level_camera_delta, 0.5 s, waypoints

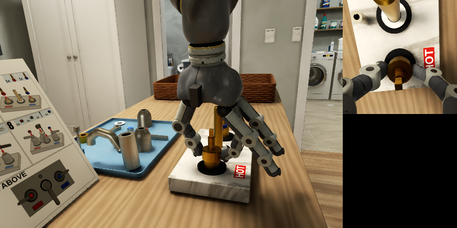R 70 202 433, 7 98 16, 88 2 -48, 33, tips 0 -29 175, 30 115 165, 0 27 177, -30 116 164. Base. Camera 1117, -1 28 96, 100 5 0

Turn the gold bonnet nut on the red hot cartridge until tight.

R499499499507613519486t500519493i500487508m500471489r500485510 B500500500
